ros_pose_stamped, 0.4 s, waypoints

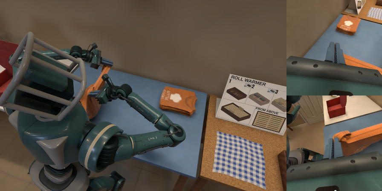R 285 60 1084, -15 88 -44, 99 17 0, 3. L 542 135 1086, 59 -66 -46, -80 -55 -23, 3. Base. Camera -180 -492 1808, 60 32 -73, 51 -86 4
right_pose: {position: {x: 0.2850, y: 0.0599, z: 1.0837}, orientation: {x: -0.548, y: -0.649, z: -0.340, w: 0.403}}
right_gripper: {position: 0.0035}
left_pose: {position: {x: 0.5421, y: 0.1353, z: 1.0860}, orientation: {x: 0.728, y: -0.450, z: 0.496, w: 0.147}}
left_gripper: {position: 0.0033}
base: {forward: 0.0000, left: 0.0000, turn_left: 0.000}

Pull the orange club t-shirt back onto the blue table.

right_pose: {position: {x: 0.3084, y: -0.0523, z: 0.9816}, orientation: {x: -0.596, y: -0.669, z: -0.292, w: 0.335}}
right_gripper: {position: 0.0023}
left_pose: {position: {x: 0.5690, y: 0.0195, z: 0.9848}, orientation: {x: 0.741, y: -0.475, z: 0.461, w: 0.116}}
left_gripper: {position: 0.0003}
base: {forward: 0.0000, left: -0.0001, turn_left: 0.000}
